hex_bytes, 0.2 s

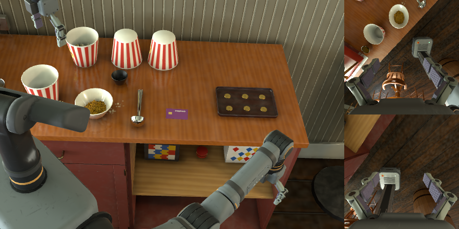R 328 1118 706, 0 100 0, 71 0 -71, 106. L -326 784 1010, 0 100 0, 71 0 -71, 106. Camera 2125, 3 74 67, 100 -4 0

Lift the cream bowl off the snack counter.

80180B92780080080000080180292C800800800000
